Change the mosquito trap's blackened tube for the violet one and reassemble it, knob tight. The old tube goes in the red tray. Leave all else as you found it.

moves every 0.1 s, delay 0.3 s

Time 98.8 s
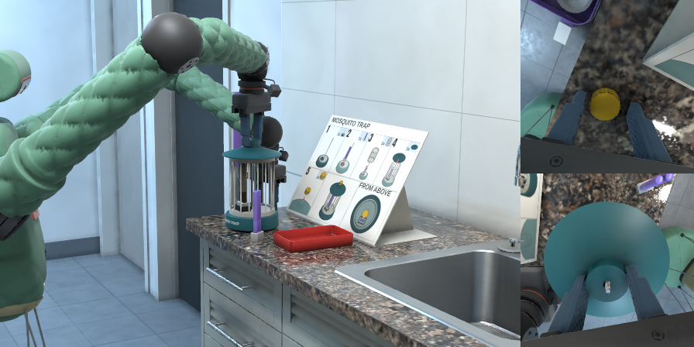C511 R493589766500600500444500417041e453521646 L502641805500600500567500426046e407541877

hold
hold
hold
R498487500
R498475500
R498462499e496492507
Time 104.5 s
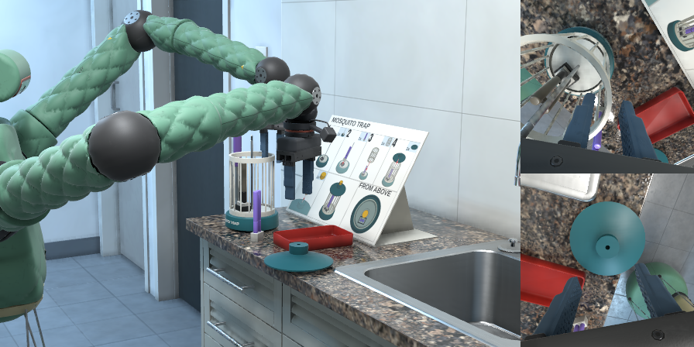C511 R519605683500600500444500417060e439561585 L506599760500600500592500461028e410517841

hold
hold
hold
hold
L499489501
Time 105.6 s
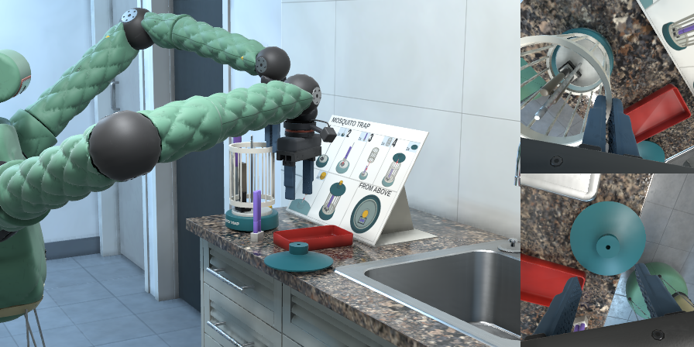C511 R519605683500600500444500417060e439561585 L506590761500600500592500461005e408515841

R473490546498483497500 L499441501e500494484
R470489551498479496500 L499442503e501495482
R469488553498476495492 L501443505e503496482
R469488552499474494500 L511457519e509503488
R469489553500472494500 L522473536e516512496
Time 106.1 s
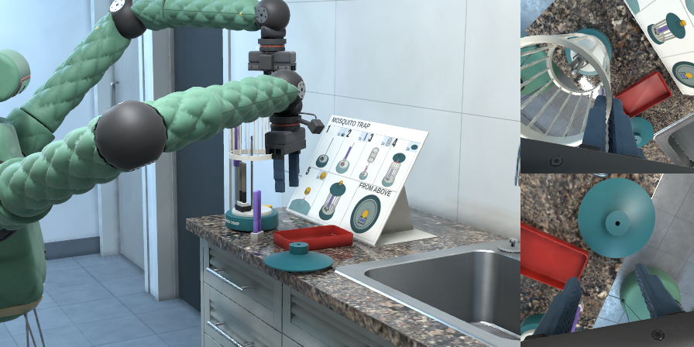C511 R511602696503600498457500410060e442556591 L506560761500600500592500461005e402508836

R471490553500472494500 L530490548e521520503
R471489554500472494500 L532498551e522521504
R469488555501473494500 L532502553e523522503
R469489553502475494500 L530501551e524523500
R469488551503478495500 L530501549e526526497
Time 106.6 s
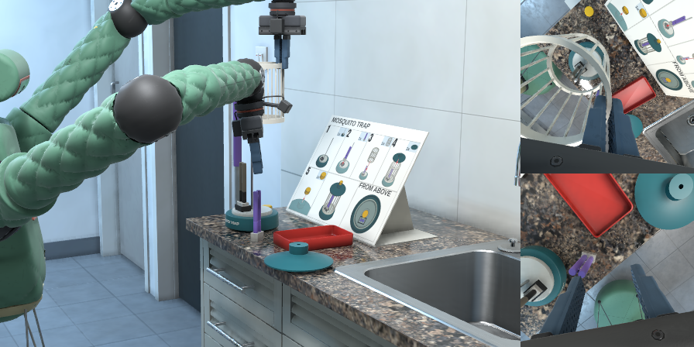C511 R496597723515599500504500400052e448546604 L514541773500600500592500461005e404508834

R471489548503482496500 L528501545e528526494
R477492537502487498500 L522502535e524524493
R485495524501493499500 L513500523e519517492
R493496511 L505499510e514512492
Le511510492
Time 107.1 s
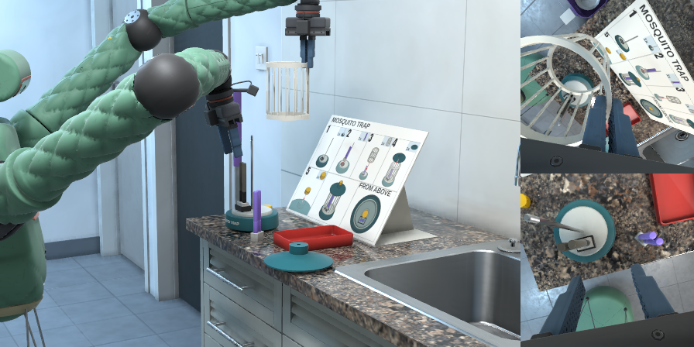C511 R480592751522597511545500411052e454538620 L531542800499600500592500461005e413517837

R498498500
hold
R499500502501500498500
R501508503505500491500
R502516503510502483500
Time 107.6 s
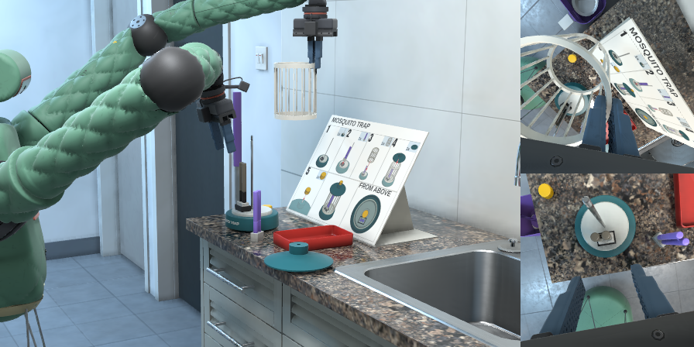C511 R477591757522597513551500414052e455536624 L535543805500600501592500461005e415520836

R503518503513503477500e496506487
R504515504514503473500e494499491
R505514506515502472500e499503495
R508514508514502473500
R516517510514502473500
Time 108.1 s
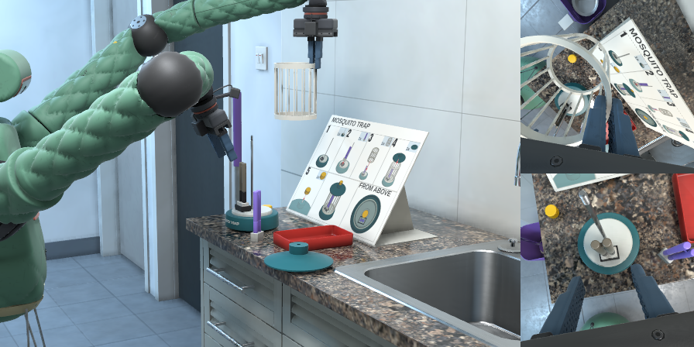C511 R478597758542587524549500413052e453538620 L535543806500600500592500461005e415520836

R520516512512502477500
R517512510507501487500
R511506507502500496460
R504500503500500499460
R499498501500500500460
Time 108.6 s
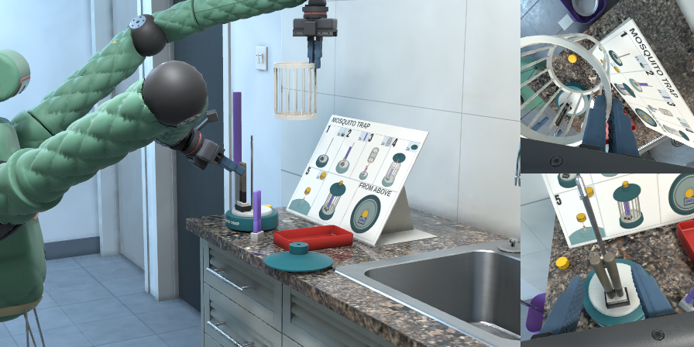C511 R485605762577550539545500411052e458544621 L535543806500600500592500461005e415520836

R498498501500500500471
R499499501
hold
hold
hold
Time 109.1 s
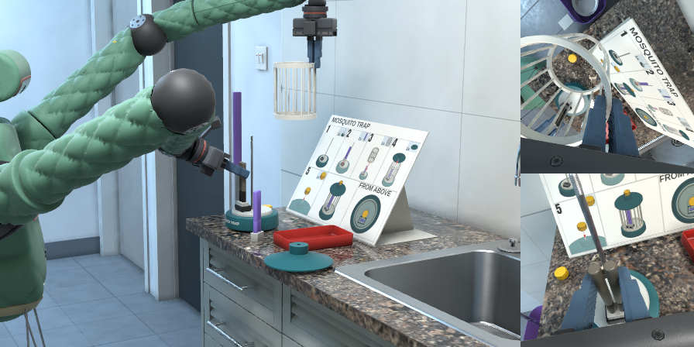C511 R488607764579547540545500411025e460546622 L535543806500600500592500461005e415520836

hold
R498490501e498497500
R498479501e494492498
R498465500498500503500e488485496
R498456500497501507500e484480494
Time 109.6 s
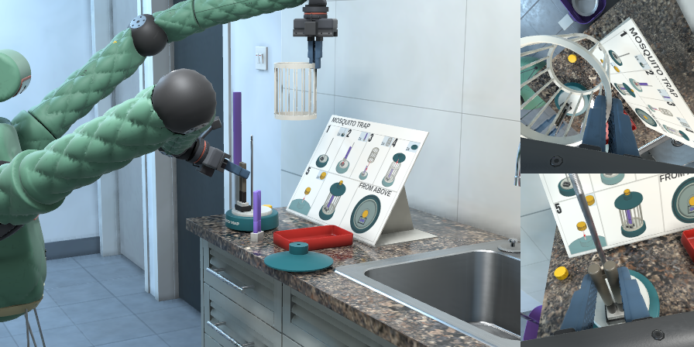C511 R489607764579547540545500411025e460546623 L535543806500600500592500461005e415520836

R500447498495501511500e480476494
R504441496493500514500e480478494
R513443489492500517500e484485494
R524452483491501518500
R536462475490501520500
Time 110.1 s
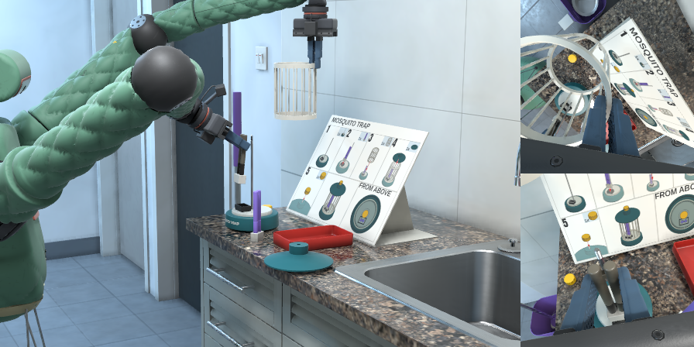C511 R489586763573558536544500410025e452536620 L535543806500600500592500461005e415520836

R542475471490500521500
R547487467490501522500
R547496466489501522500e517509515
R547503466488501523500e520509521
R546509467488501523500e524511527
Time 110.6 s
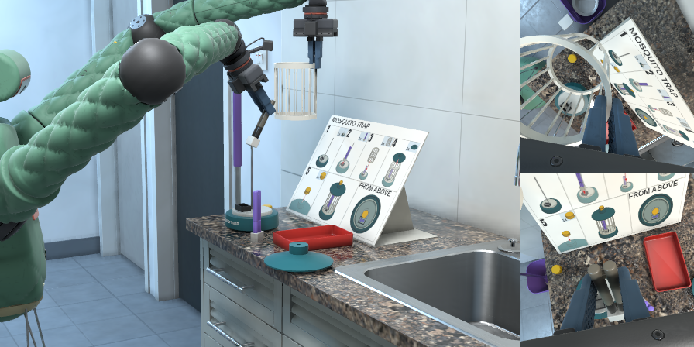C511 R506566751547585523544501410025e447532617 L535543806500600500592500461005e415520836

R543521469489501522500e527516528
R538532471489501521500e529519530
R528545476489501521500e530523531
R517553484489500521500e529526530
R506558492490500519500e528529528
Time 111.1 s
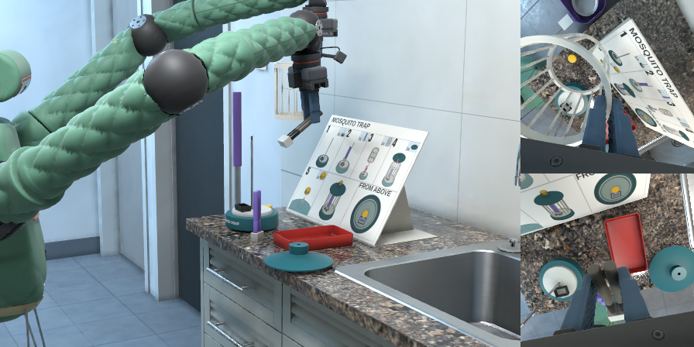C511 R533574731503600503542501409025e459539628 L535543806500600500592500461005e415520836

R499560496491501517500e527530526
R495560498492501515500e524531523
R494557499494500513500e523532521
R496543500496500509500e518526518
R497527500497500505500
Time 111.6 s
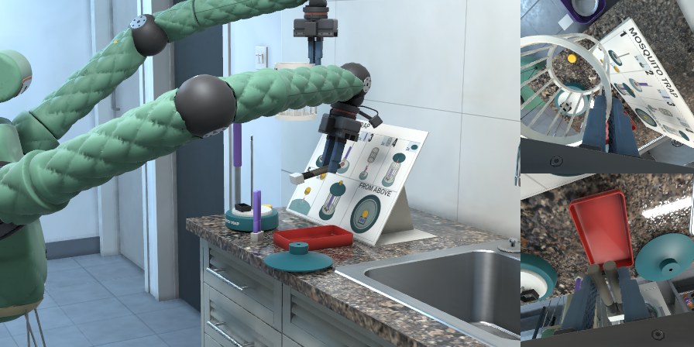C511 R538602726472595487541500409025e468549636 L535543806500600500592500461005e415520837

R497512500 L497498501
R498502501500500501500
hold
hold
R498508501
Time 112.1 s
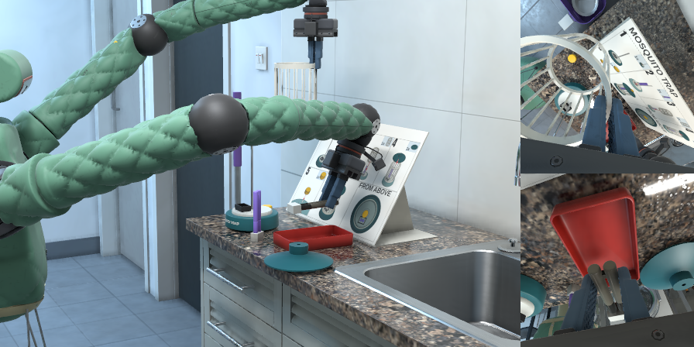C511 R537620726460590482541500409025e474558640 L535543806500600500592500461005e414519837

R498518501
R498527501
R498531501e509517508
R498531501e509516509
R498525501500499499500e508515509
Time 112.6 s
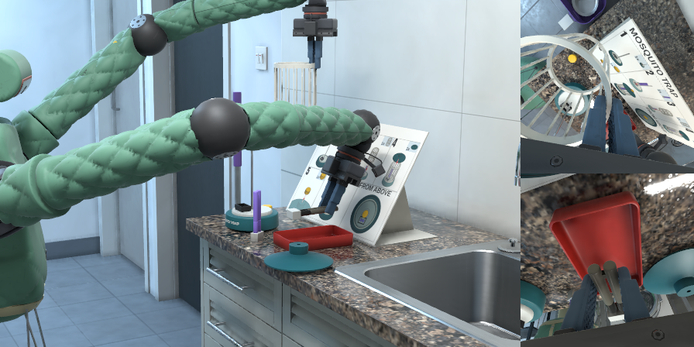C511 R537625726460590482541500409025e475560640 L535543806500600500592500461005e415520837

R499517500
R499510500500500500517
R499504500
hold
R498498501
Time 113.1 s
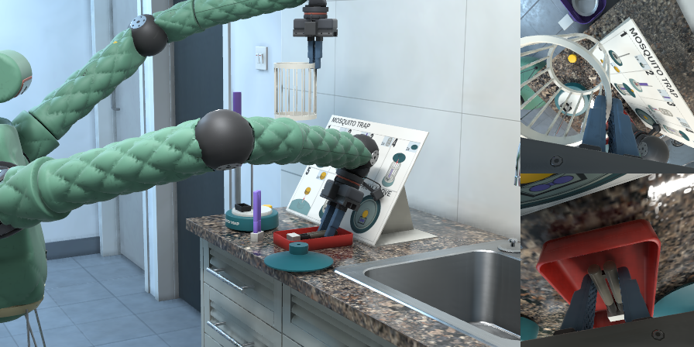C511 R537639726460590482542500409025e477566640 L535543806500600500592500461005e415520837

hold
hold
hold
R499487500
R498474501500501499500
R493459502501504497500e496486502
